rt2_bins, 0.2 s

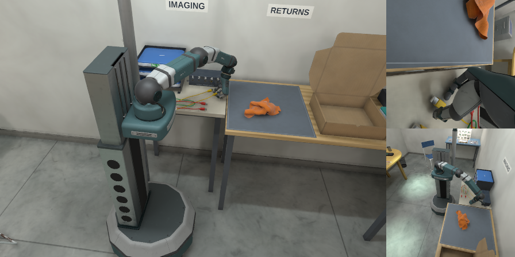R 333 521 804, -60 13 -79, 42 -79 -44, 19, tips 20 6 125, 20 40 115, 6 40 64. Base. Camera 366 -939 1740, -9 76 -64, 99 14 2

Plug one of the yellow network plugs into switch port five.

0 128 128 128 128 128 128 222 127 138 128 128 130 129 128 128 128 128 128 128
